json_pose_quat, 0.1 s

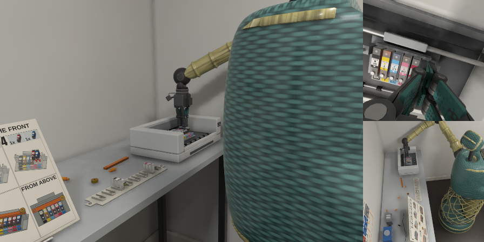R 705 -520 112, 1 1 -100, 6 -100 -1, 0. Base. Camera -109 667 409, 56 -81 -20, -82 -57 -2
{"arm": {"position": [0.705, -0.520, 0.112], "rotation": [0.003, -1.000, -0.028, -0.004], "gripper": 0.000}, "base": [0.000, 0.000, 0.000]}

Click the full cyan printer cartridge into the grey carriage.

{"arm": {"position": [0.704, -0.520, 0.104], "rotation": [0.003, -1.000, -0.027, -0.003]}}
